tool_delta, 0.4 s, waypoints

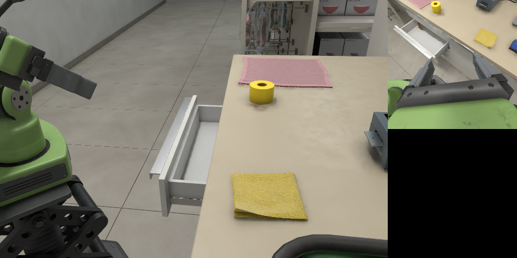R -205 203 540, 68 61 40, 59 -14 -80, 94. Camera 1305, -2 48 88, 100 3 0

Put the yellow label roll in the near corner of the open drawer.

R461493531
